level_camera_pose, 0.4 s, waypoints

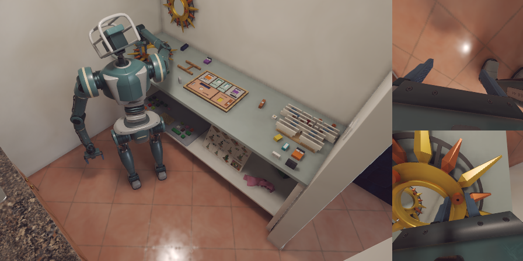R -403 1123 1852, 0 100 0, -80 0 -60, 34. L -770 1701 1129, -1 100 -1, 91 1 40, 110. Base. Camera 1996, 3 75 66, 100 -4 0
R399781713500600500420500440034 L308925532499600499591501540110 B500500500

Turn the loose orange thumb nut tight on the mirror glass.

R399781713500600500500500400034 L308925533499600499591501540110
